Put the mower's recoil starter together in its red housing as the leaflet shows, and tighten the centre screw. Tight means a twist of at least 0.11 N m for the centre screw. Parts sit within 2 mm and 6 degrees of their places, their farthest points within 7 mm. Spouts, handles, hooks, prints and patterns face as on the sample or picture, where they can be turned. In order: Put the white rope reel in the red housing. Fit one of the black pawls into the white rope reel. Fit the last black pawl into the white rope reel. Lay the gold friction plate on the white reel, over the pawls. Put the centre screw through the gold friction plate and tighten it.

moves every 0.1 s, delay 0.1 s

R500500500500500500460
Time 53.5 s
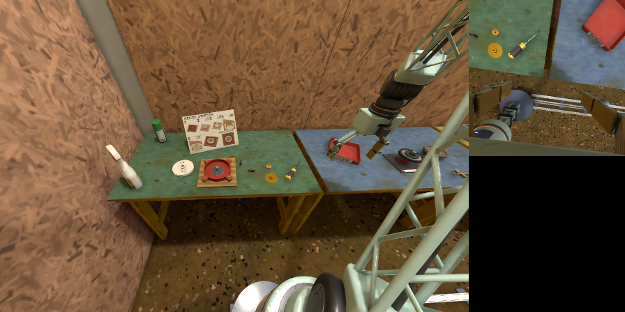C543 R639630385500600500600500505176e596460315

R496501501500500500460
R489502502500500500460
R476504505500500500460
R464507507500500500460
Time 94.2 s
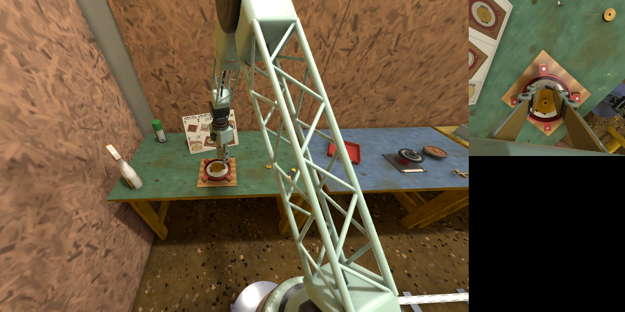C543 R487672432500600500549500413035e514496364

R547500537500535500500
R548501538501535499500
R548501538501534499500
R547501538501534499500
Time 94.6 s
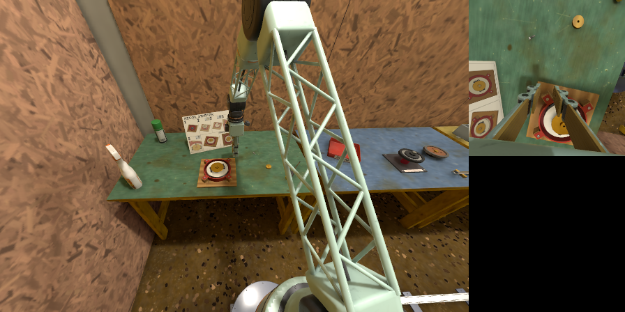C543 R507672448499600499500499400035e527501372

R545503536501533499500
R541505533502531498500
R535512528502526498500
R528518523502520498500
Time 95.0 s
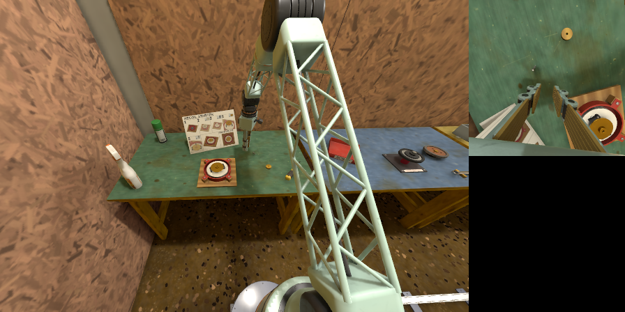C543 R525673463499600499454498411035e537509379

R521522517502514499500
R513520512502510499500
R508516507501507499500
R505511505501504499500
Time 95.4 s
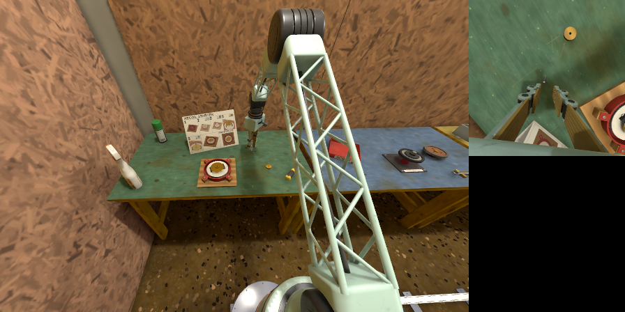C543 R533682469499600499437499422035e541517385

hold
hold
hold
hold
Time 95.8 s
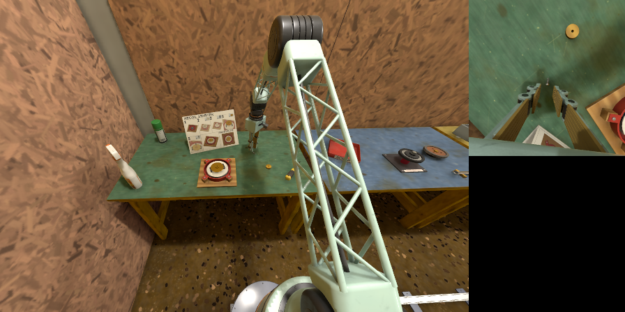C543 R534683470500600500435500424035e541517385

hold
R500502500500500500485
R500505500500501500500
R500509500500502500500
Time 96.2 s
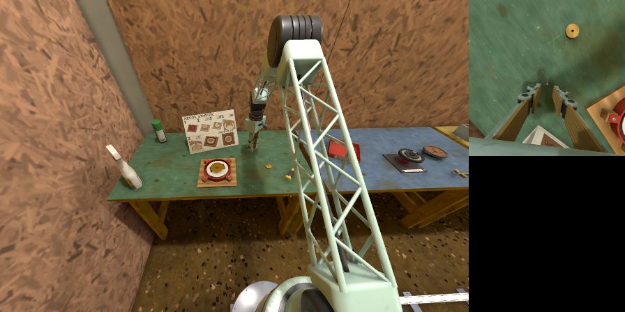C543 R534684470500600500435500424029e541518385

R499511500500502500500
R499512501501502500500
R500512501
R500511500500501500500
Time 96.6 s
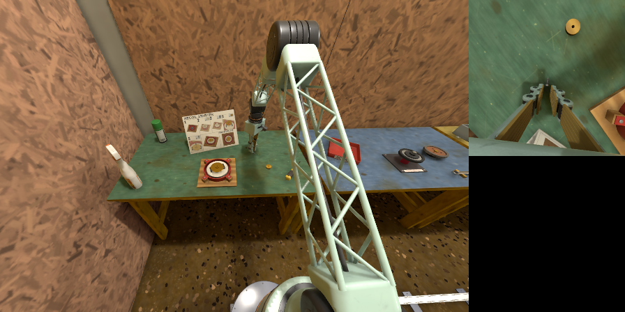C543 R534689470500600500433500426020e541521387

R500509500
R500506500
R500503499
hold
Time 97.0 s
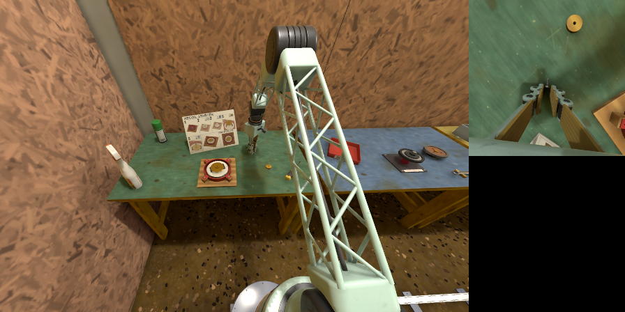C543 R534692470500600500433500426020e541523388

R500500500
hold
R500500501500500500480
hold
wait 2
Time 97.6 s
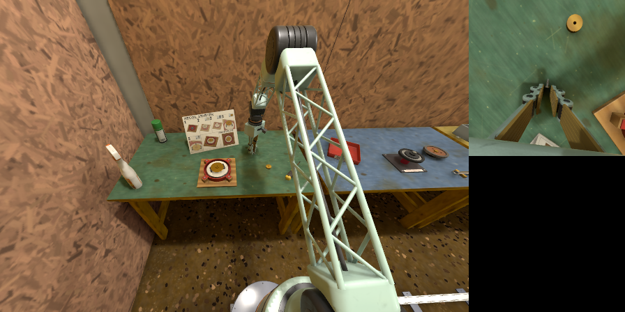C543 R534692470500600500433500426013e541523388

hold
hold
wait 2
R500496500
R500491499501499500500
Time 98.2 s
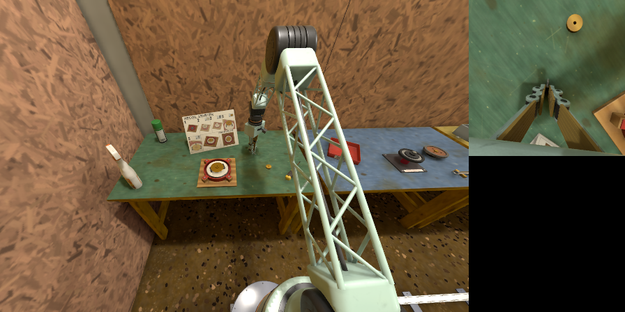C543 R534692470500600500433500426010e541523388

R499483498501494499500
R497478497500488497500
R494474495498479494500
R492473493497471492500
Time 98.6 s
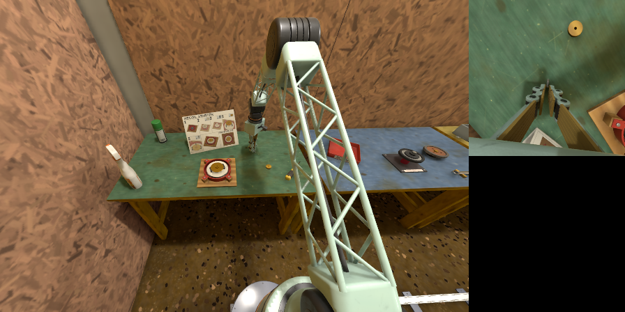C543 R533685469502600501442502418010e539516384

R490475491496465490500
R489476491494461488500
R488476491492460487500
R488477491491459486500
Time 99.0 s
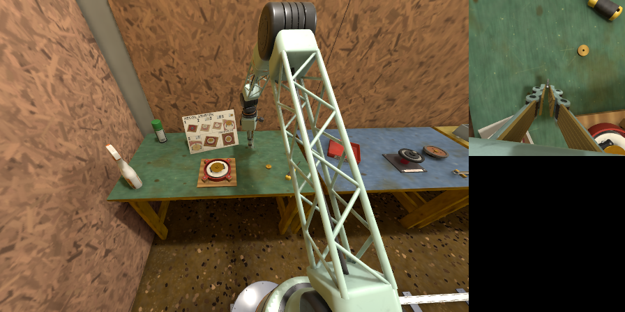C543 R529674466515599500492502400010e529510379

R487480489490460485500
R484484486489460485500
R480490484487459484500
R478494482485460483500
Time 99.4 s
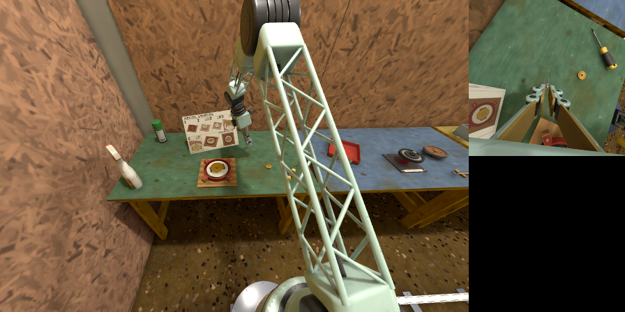C543 R523666461534594501547484413010e516508374

R475498480483460482500
R474500478482460482500
R473501478481461481500
R474501478480462480500
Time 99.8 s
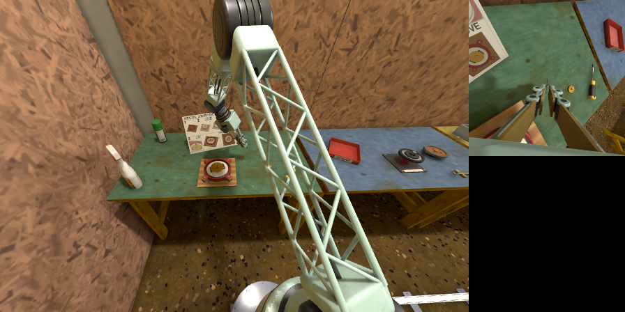C543 R513665452553584506579453460010e498511370

R474501478480463479500
R474501478479463478500
R473501478478464477500
R473501479478465476500
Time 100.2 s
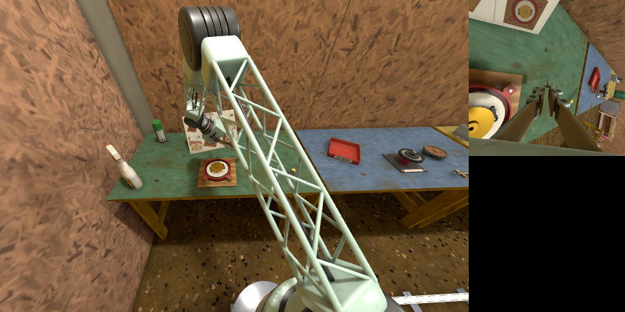C543 R502665443570569518566428521010e479516363

R473501478478466475500
R473501478478467474500
R473500479478469473500
R474500479478470472500
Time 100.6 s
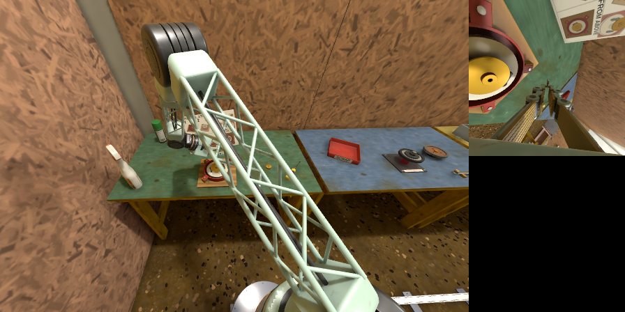C543 R491665434578550536515428567010e461522355

R474501479478471470500
R473500479479471469500
R474501479480473469500
R476502480482475470500
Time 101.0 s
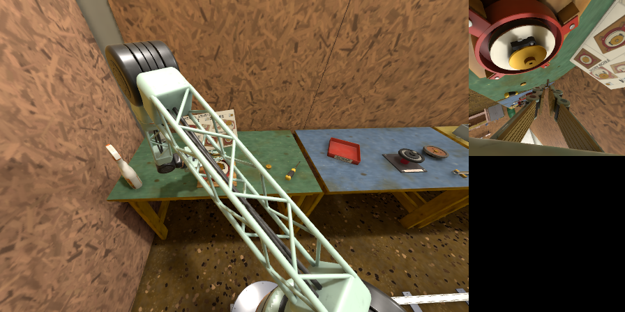C543 R479665425575531558456459580010e445530345

R480506484485480474500
R485510488489486479500
R491513493493492487500
R496514497496496493500
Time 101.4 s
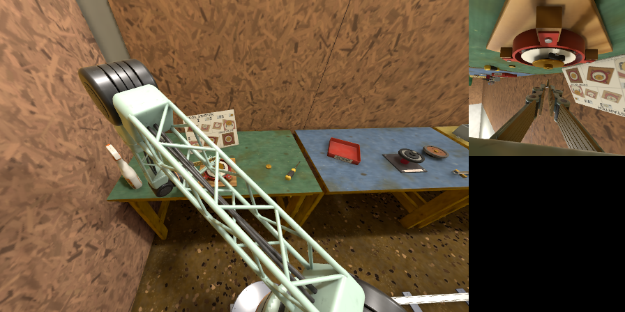C543 R472668419567519572427496568010e436538340

R499511499
R499508500
R500504500
hold
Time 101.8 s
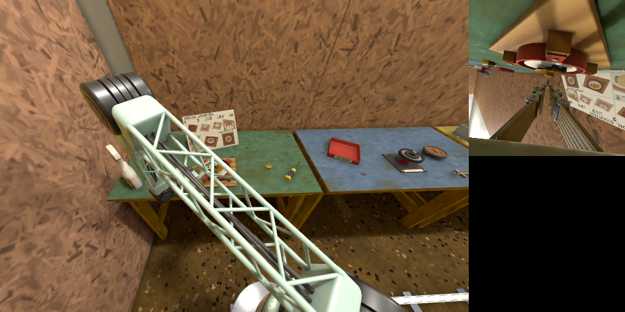C543 R471672418566518573426500567010e435542341

hold
hold
hold
hold
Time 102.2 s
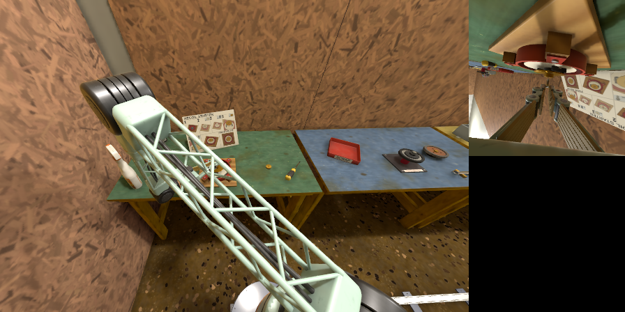C543 R471672418566519573426500567010e435541341

R500501500499500501500
R500503500498500501500
R500504501498500501500
R500506501499500501500
R501508500
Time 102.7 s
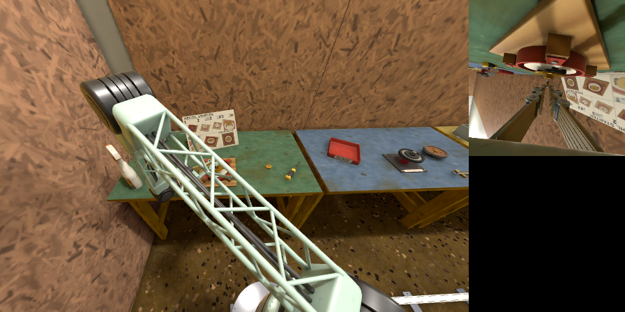C543 R471674419566521573426500567010e435541341

R500508500
R500507500
R500505500
R500503500
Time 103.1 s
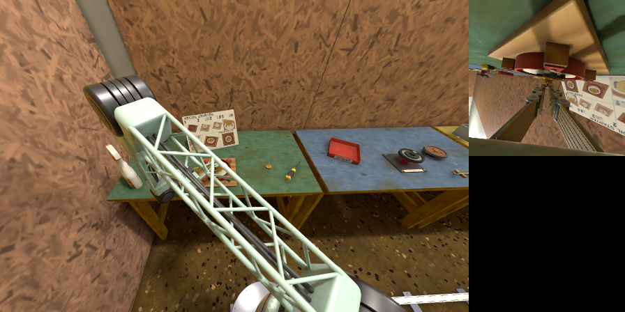C543 R471677419566521572426500567010e435544342

hold
hold
R500501500500500500511
hold
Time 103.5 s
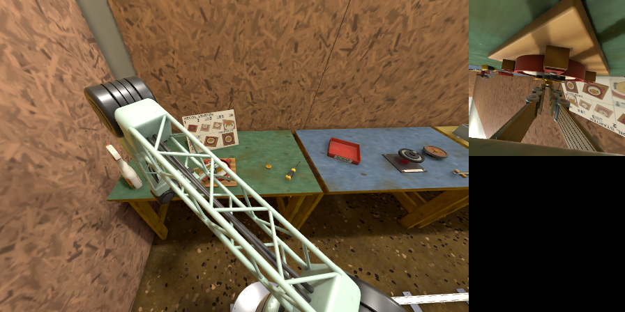C543 R471677419565521573426500567010e434544342

hold
hold
hold
hold
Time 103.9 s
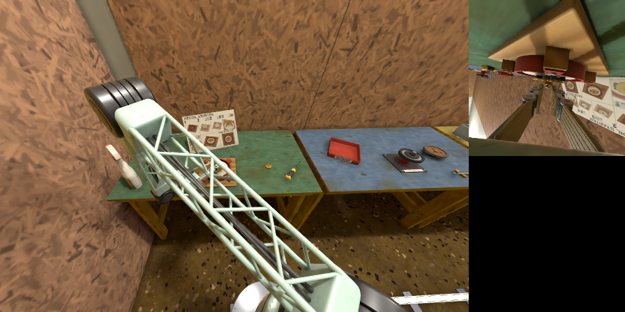C543 R471677419565521573426500567021e434544342

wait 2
R500496500
R500491500
R500486500498501501500
R500483501496503501500
R501483501491505500500
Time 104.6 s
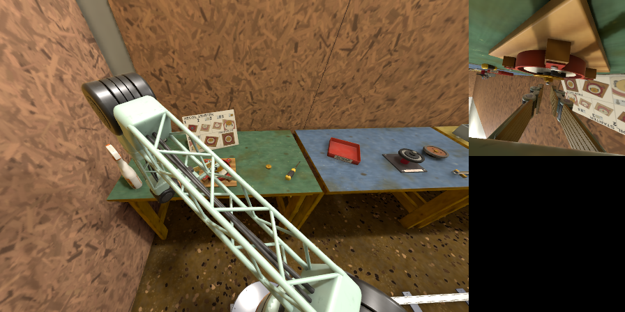C543 R471673418566523572426501567021e437538341

R502486501485506499500
R502492501478507499500
R502497501472507501500
R501501501470505503500
